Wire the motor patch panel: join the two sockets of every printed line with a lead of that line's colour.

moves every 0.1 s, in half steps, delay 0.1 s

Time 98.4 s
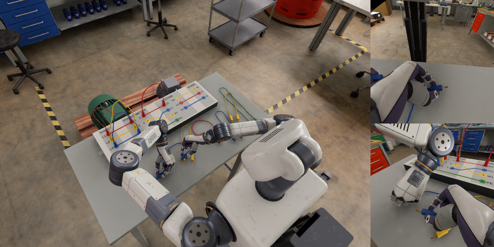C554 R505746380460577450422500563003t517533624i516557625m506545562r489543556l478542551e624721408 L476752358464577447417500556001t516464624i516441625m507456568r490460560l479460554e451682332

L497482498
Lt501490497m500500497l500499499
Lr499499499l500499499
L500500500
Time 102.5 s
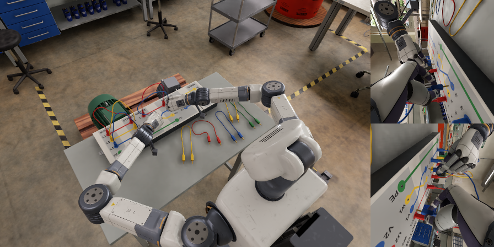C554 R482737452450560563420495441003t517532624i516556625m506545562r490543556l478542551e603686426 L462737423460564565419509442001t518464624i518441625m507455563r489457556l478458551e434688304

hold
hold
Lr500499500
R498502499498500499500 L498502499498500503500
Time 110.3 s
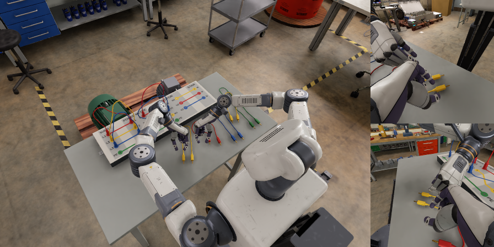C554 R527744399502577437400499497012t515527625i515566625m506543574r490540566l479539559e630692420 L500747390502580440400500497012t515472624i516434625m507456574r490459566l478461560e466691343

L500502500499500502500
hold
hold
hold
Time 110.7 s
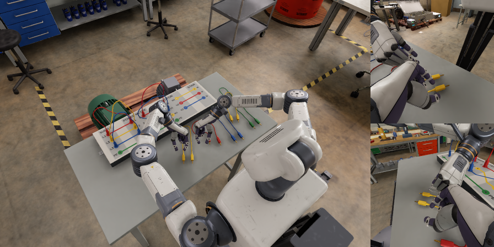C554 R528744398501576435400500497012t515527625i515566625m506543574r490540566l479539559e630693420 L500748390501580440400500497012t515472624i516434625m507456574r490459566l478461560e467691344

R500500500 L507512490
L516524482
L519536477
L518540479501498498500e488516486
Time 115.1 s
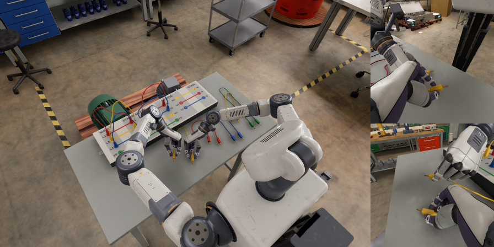C554 R515758385503577436400500496003t516534625i516560626m506543574r490540566l479539559e616701421 L492746381502580440400500496002t516466624i516442625m507455562r490457556l478459551e456689336

Rt501518493i503483493m501500497r500500497l500500497
Rt501523490i503479490l501500497
R500498500t500516494i501485494m500500497r500500497
R500488500t500510497i502491497m500500497r500500497l501501498
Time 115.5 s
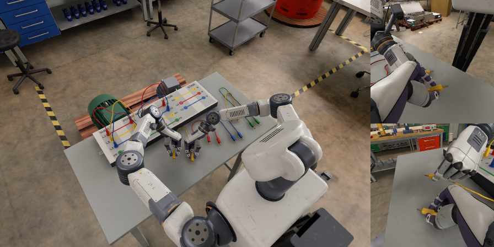C554 R515758384503577436400500496000t516536624i516558625m507543571r490540563l479539557e617701421 L492746381502580440400500496002t516466624i516442625m507455562r490457556l478459551e456689336

R502472501m500500497l501500498
R505454504m500500497r500500497l500500498 Lt502491497
R508444506m500500497l500500498
R506458505500498500500m500500497r500501497l500500498
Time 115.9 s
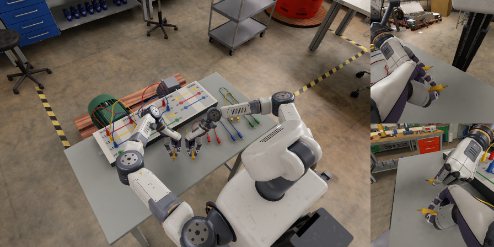C554 R516750385503577436400500496001t516536624i516559625m507544568r490540560l479539554e618698421 L492746381502580440400500496002t516466624i516442625m507455562r490457556l478459551e456689336

R503482502
Rm500500497l500501498
hold
Rt501510497m500501498r500501499
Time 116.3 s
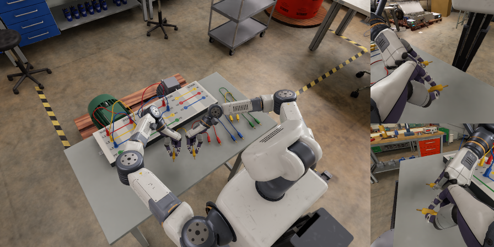C554 R516746386503577436400500496001t516536624i516559625m507544565r490541558l479540552e619696422 L492746381502580440400500496002t516466624i516442625m507455562r490457556l478459551e456689336

hold
R500500500r500501499l500501499 L500498500502500501500
R499494504505500504500 L500494500505498504500
R497484508511498506500 L498486499511496506500
R495470514520494507500t502511497r499501499 L497472498518492509500
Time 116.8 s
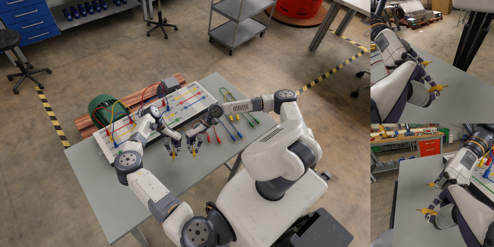C554 R516746386502578438400499495002t516535624i516559625m507545563r490542556l478541551e620695422 L492746381502582442400499495002t516466624i516442625m507455562r490457556l478459551e455688335

R491460518526492509500e500462510 L494462498526488512500
R490454520531492513500 L494454498529486514500
R492454521531492513500 L495454496531486515500
R492452524533492512500 L496452499531486515500e461454449
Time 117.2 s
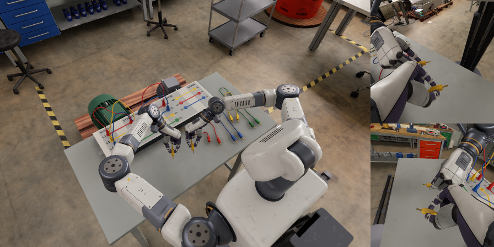C554 R514738391499589455401493489001t517536624i516559625m507545563r490543556l478542551e620689424 L490738382497591459401491486002t516466624i516442625m507455562r490457556l478459551e446681327

R491452523533492512500 L496454499531486515500e465452449
R491454523533490512500 L496456499532486514500e470458450
R491458523533490512500 L493458500532486514500e474464451
R488466526532492514500 L486466509531484515500e481464459
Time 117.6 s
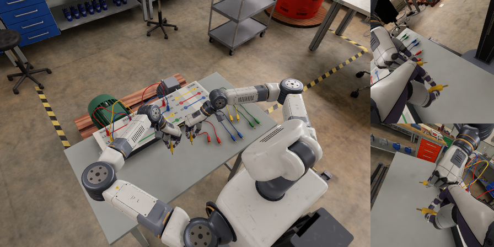C554 R512728397492597478403488480001t517536624i516559625m507545563r490543556l478542551e620682425 L489728383490598481405485473002t516466624i516442625m507455562r490457556l478459551e438671316

R487476531532492514500 L479478519533484517500e484478464
R487486538531492513500 L472488531531486515500e489486472
R485498541532490511500 L464498538531486515500e493488480
R483504540533490512500 L463504540531486515500
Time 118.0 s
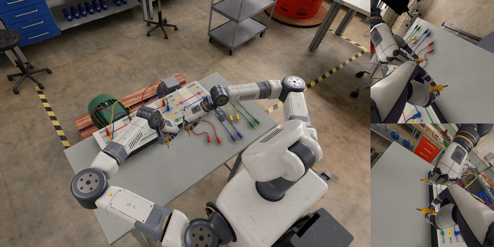C554 R509723404484599498405484472001t517536624i516559625m507545563r490543556l478542551e620678425 L485724387480598500410482460002t517466624i516442625m507455562r490457556l478459551e435666308

R483502540532492514500 L462502542533486517500
R485504541532492514500 L462502542533486517500t501490497i502512495
R485504541533492512500 L462502542533486517500t501487496i502514494
R485504541533492512500 L462506542533486517500t501490498i502511496
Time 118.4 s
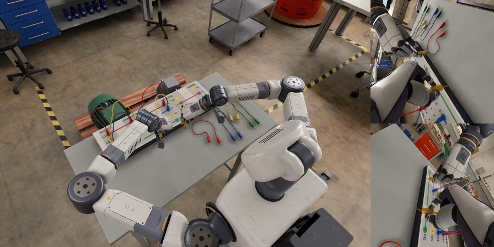C554 R505724413475595520409484461001t517536624i516559625m507545563r490543556l478542551e620679425 L476724397468593520417483446002t516466624i516442625m507455562r490457556l478459551e433665304

R482504541533492512500e500502500 L462506542534486515500t501487496i502513495
R484506543532490514500e498504499 L461504543534486515500t502484495i503515494
R485506541532490514500e498506499 L461504543533486517500t502481493i503518492
R485506541532492514500t501511496i501489496 L462506544530486517500t503479492i504520491
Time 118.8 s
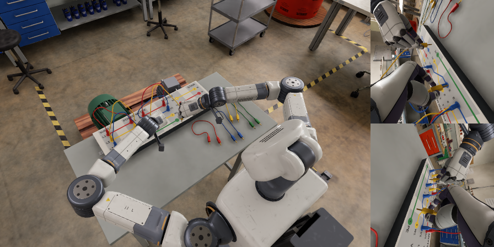C554 R501724424463583542414487450001t517536624i516559625m507545563r490543556l478542551e620679425 L466724408453579539427490433002t516466624i516443625m507455562r490457556l478459551e433667303

R482508544532492514500t501510497i501490497 L461508546531486515500t503477491i505522490
R476518547529492511500 L456510550529488514500i504522490
R470530547524494508500 L452516552525490513500
R467540545518496506500 L458522554519492511500
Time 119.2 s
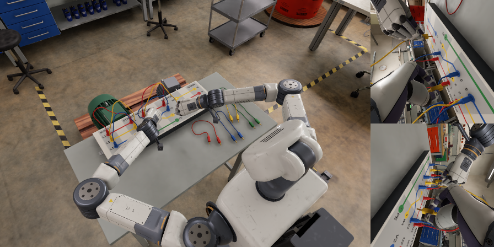C554 R497726433454569556418491444001t517536624i516559625m507545563r490543556l478542551e619682425 L458725417442566548433497425001t517465624i516443624m507455562r490457556l478459551e433677304

R468550543512498507500 L472532554514494508500
R476544532506498505500 L498538550
R486532519504498501500t501511496i501488496 L519540541503500502500t501476490
R494516508t501510497i501489496 L525536526e522530531
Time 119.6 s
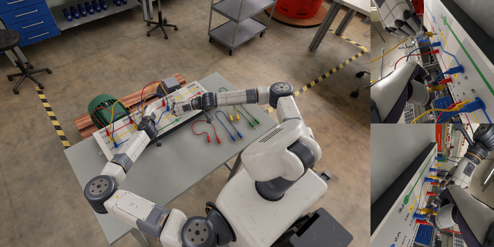C554 R490736443450561561420494441001t517536624i516559625m507545563r490543556l478542551e613688425 L453733430437557552437501422001t517465624i518443625m507455562r490457556l478459551e437687311

L519526514t501483494i501516494e514518518
L511514506t501490497i499510497e509512512
R500500500i502490497 Le502504501
hold
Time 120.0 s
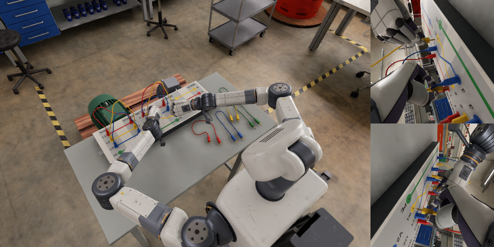C554 R489737443450561562420494440001t517536624i516559625m507545563r490543556l478542551e611688425 L456737433436557552437501422002t514465624i516442625m507455562r490457556l478459551e440691315

L500500500i502511496
hold
hold
hold
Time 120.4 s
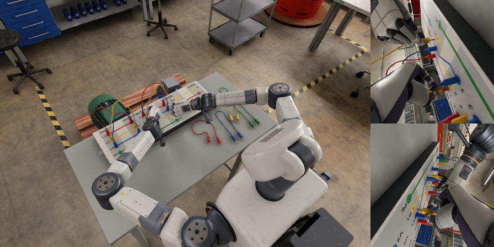C554 R489737443450561562420494441001t517536624i516559625m507545563r490543556l478542551e611688425 L456737433436557552437501422002t514466624i516442625m507455562r490457556l478459551e440691315

hold
hold
hold
R500502500 L500502500502498497500
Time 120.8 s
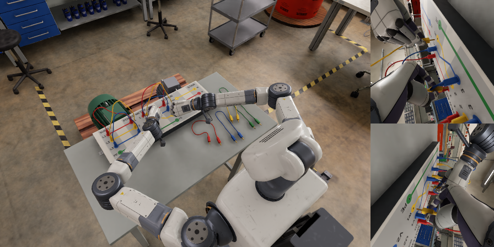C554 R489737443450561562420494441001t517536624i516559625m507545563r490543556l478542551e611688425 L456737433436557552437501422002t514466624i516443625m507455562r490457556l478459551e440691315

R500504500500500497500 L500502500503498492500
R498506499501500496500 L501504498504500488500
R498506499501500496500 L500502497505500486500
R500510500 L500506497504500488500
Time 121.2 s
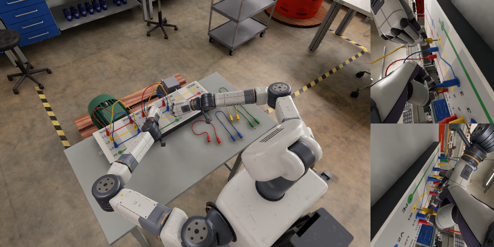C554 R489738443451562562420496440001t517536624i516559625m507545563r490543556l478542551e611688425 L456738433440560553438507422002t514466624i516442625m507455562r490457556l478459551e440693314

R500512500 L500506500504500491500
R500512500 L500508500
R500508500 L500512500
R500504500 L500512500
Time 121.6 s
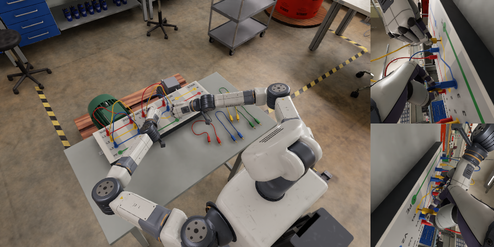C554 R489740444452562562420496441001t517536624i516559625m507545563r490543556l478542551e610689425 L456740432443561555438512422002t514466624i516442625m507455562r490457556l478459551e440695312

L502508501
hold
L500504500
hold
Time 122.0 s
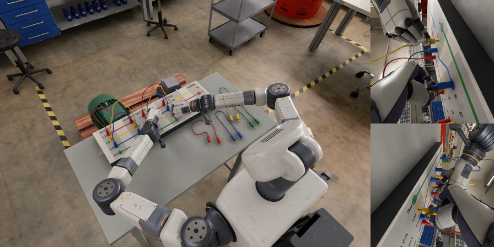C554 R489741443451562562420496441001t516536624i516559625m507545563r490543556l478542551e610689425 L457741433443561555438512422002t513466624i516442625m507455562r490457556l478459551e440697312

Lt503488497i502512496
Lt503484495i502516494
Lt503486496i502513495
Lt504484495i503516494
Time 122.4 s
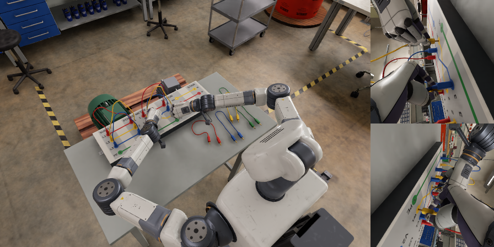C554 R489741443451562562420496440001t516536624i516559625m507545563r490543556l478542551e610689425 L457741432443561555438512422002t513465624i516442625m507455562r490457556l478459551e440697312

L498504499t504481493i503519492
L498506499t504479492i504521491
L498510499t504476491i504523490
L497516500t505476490i505524489
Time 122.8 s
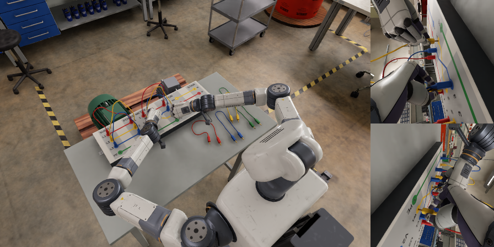C554 R489741443451562562420496441001t516536624i516559625m507545563r490543556l478542551e610689425 L457742432443561555438512422001t513465624i516442625m507455562r490457556l478459551e440697312

L497516500t505476490
L496516499498500499500
hold
hold
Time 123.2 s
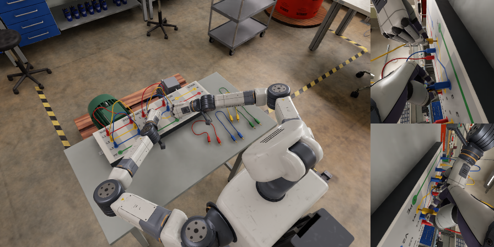C554 R489741443451562562420496441001t516536624i516559625m507545563r490543556l478542551e610689425 L456743432443561555438512423000t512464623i516442625m507455562r490457556l478459551e441698312

hold
hold
hold
L498506499t505479492i504522491
L500504500t505481493i504520492
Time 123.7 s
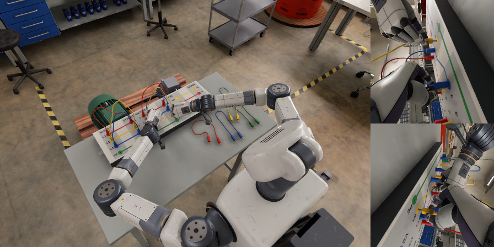C554 R489741443451562562420496441001t516536624i516559625m507545563r490543556l478542551e610689425 L456743432443561555438512423000t512464624i516442625m507455562r490457556l478459551e441698312

L499502502t504483494i503519493
L500500500i501518493
Lt503484495i500517493
Lt503487496i502515495
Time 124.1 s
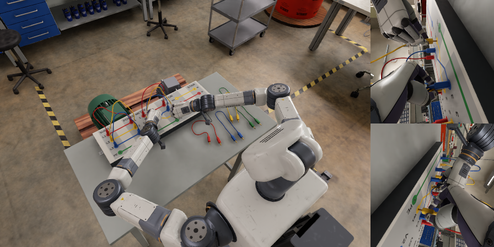C554 R489741443451562562420496440001t516536624i516559625m507545563r490543556l478542551e610689425 L456743432443562555438512422001t513464624i516442626m507455562r490457556l478459551e441698312

Lt503492498i502510497
Lt502493498i501508498m500500501l501500501
Lm500500502r500500501
hold
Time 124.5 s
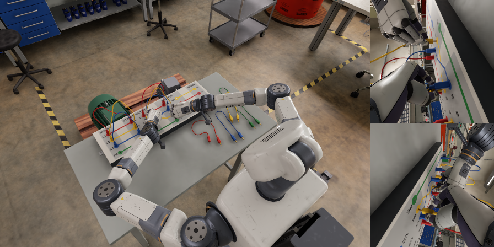C554 R489741443452562562420496441001t516536624i516559625m507545563r490543556l478542551e610689425 L456743432443562555438512422002t513465624i516442626m507455562r490457556l478459551e441698312

Lm500501502
hold
L499502502
Lr500501501l500500501
L500504500
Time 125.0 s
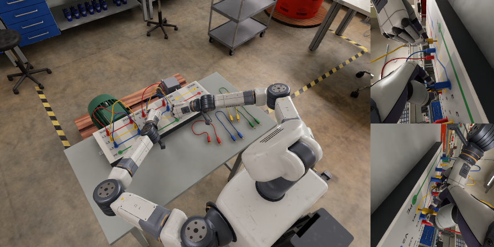C554 R489741443452562562420496441001t516536624i516559625m507545563r490543556l478542551e610689425 L456743432443562555438512422002t513466624i516442626m507456565r490457557l478459552e441698312

L498508499
L497510500t502492498
L497510500t503490498i502510497
Rt502509497i501489496 Lt503489497i502512496m500499499r499499499l500500499
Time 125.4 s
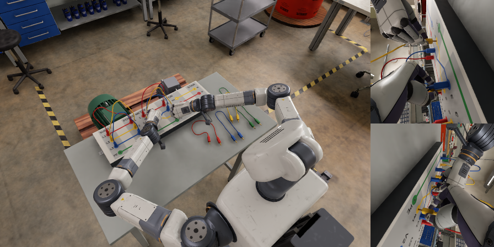C554 R489741443452562562420496441001t516536624i516559625m507545563r490543556l478542551e610689425 L457743432443561555438512423002t512465624i516442626m507456565r490458558l478459552e441698312

Lt503487496i502514495
Lt504486496i503515495r500499498
Lt504485495i503517494m500500499
Lr500500499
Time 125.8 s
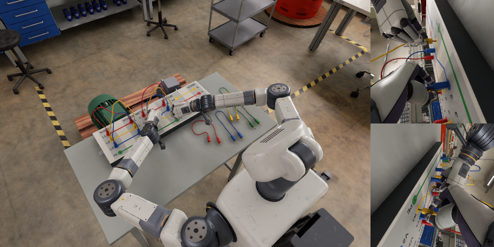C554 R489741443452562562420496441002t517535624i516559625m507545563r490543556l478542551e610689425 L457743432443561555438512423001t512464624i516442626m507455564r490457556l478459551e441698312

Rt502512496i502489496 L497510500t505482494i503519492
R499506502t502516495i502485495 L497514500t506471488i506530486m500500501r500500501
R499512502 L496518499t507464482i507537479l501500500
R500518503t502518493i503483493 L494524498t508464481m499500500
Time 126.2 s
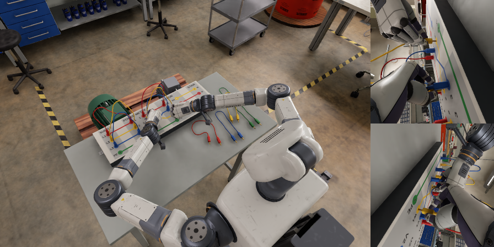C554 R489741443451562562420496440001t517536624i516559625m507545563r490543556l478542551e610689425 L457743432443561555438512423000t511464624i516442626m507455564r490457556l478459551e441699312

R499522504t503521492i504478491 L494530498t509464481i508537478r500500499
R500526507t504524490i505475488 L492536497m500500499
R500528507t505527488i506472486 L491542498
R501532508t505530485i506469483 L491544498
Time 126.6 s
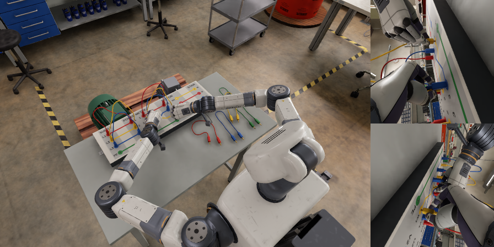C554 R490743443451561562420496440000t516537624i516559625m507545563r490543556l478542551e610691424 L456744432443560556438513423000t509462623i516442626m506455563r490457556l478459551e441700311

R502538511t506534483i507466481 L491544498
R502542511t507533483 L490544500
R503546512t505533482
R503542512
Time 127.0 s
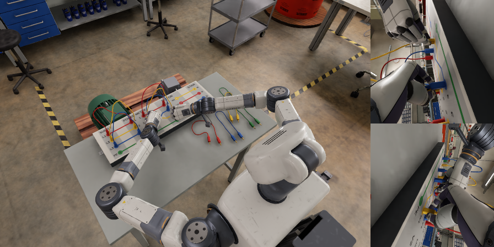C554 R490745443450560562420495440000t514538623i516559625m507545563r490543556l478542551e609692424 L456745432443560557438514423000t508461623i516441626m506454563r490457556l478459551e442701311

R503542512
hold
hold
hold
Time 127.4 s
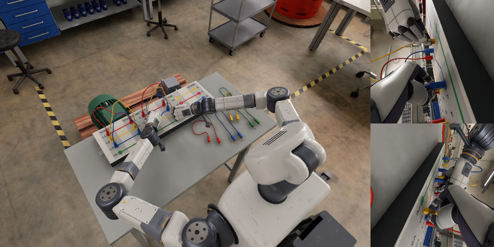C554 R490745443449560562420495440000t512539623i516560625m507545563r490543556l478542551e610693424 L456745431443560557438514423000t507461622i516441626m506454563r490457556l478459551e442701311

hold
R503530510 L492532501
R502520507 L494524501
R501512506498502493500 L496516502
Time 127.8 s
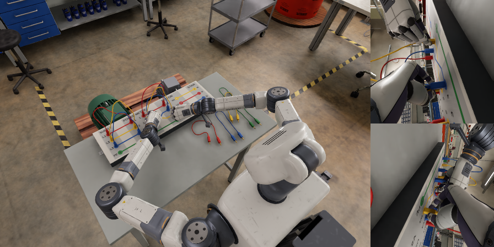C554 R490745443450560562420495440000t512539623i516560625m507545563r490543556l478542551e610693424 L456744432444560556438514423000t508461623i516441626m506454563r490457556l478459551e441701311

R500504503 L497508500e496486502
R502500501 L498502499
R500496500 L500498500t510467484i508538479
L500498500t508476490i505529486m500501501r500501502l500500501
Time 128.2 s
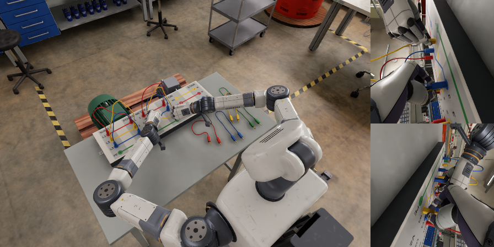C554 R490744443451562561420496441000t514538623i516560625m507545563r490543556l478542551e610692424 L456744432443561555438513423000t509462623i516441626m507455563r490457556l478459551e441698311

L501498498t506494498i501510496m500501504r500501504l500501503
Rt504530485i506468484r500501500 Lt505508501i499495499m500501506r500503507l500501505
Rt504531484i507467483 Lt505509501i499493499m499501509r500502507l500501504
Rt504533483i507466481 Lt505509501i499492500m499501508
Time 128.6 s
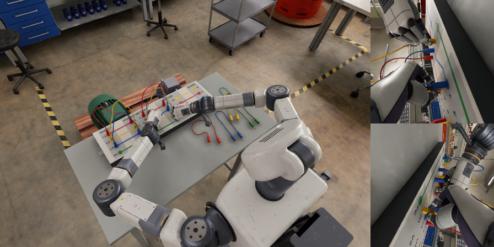C554 R490744443452562561420496441000t514538623i516560625m507545563r490543556l478542551e610691424 L456744432443562555438512422002t511465624i516441625m507456567r490459560l478460554e440698312

Lt501505500i499495500m499501506l500500502
Lt500501500i500499500m500500505r500500502
L499498502l500500502
L496486505l501501502
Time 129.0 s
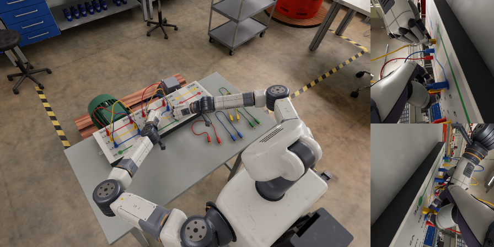C554 R490744443452562562420496441000t514538623i516560625m507545563r490543556l478542551e610691424 L457743432443562555438512422012t515473624i515434625m506457575r490460566l478460558e440698312

L495476506
L495474506
L499480504m500500499
Lm500500498
